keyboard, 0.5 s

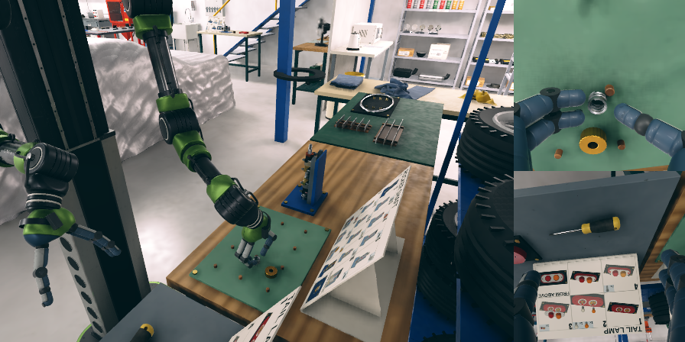R -355 502 463, 50 82 -29, 50 0 86, 126, tips 0 -75 146, 12 74 147, -12 74 147. L 6 681 679, 4 100 -4, 74 0 68, 27, tips 0 23 129, 12 -21 131, -12 -21 131. Base. Camera 1581, 0 49 87, 100 -1 0

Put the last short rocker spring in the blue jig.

L> f4 x16 thumb 0 -9 0 index 0 9 0 middle 0 9 0
